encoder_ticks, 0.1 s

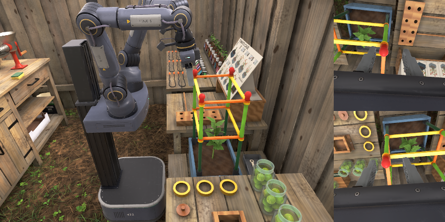R joints -9 1 -16 87 -19 82 -9, 404 -360 1211, 13 0 -99, -2 100 0, 50. L joints -41 37 18 69 -28 89 60, 401 -101 1211, 13 1 -99, -2 100 0, 50. Torso joints 568. Base. Camera 344 -1137 1561, -4 85 -53, 100 1 -6
1950,2056,1865,3040,1835,2981,1949,50,1577,2470,2249,2834,1733,3064,2735,50,568,0,0,2048

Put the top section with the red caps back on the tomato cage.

1938,1954,1882,3131,1811,2960,1975,50,1559,2403,2278,2936,1714,3031,2802,50,569,0,0,2048
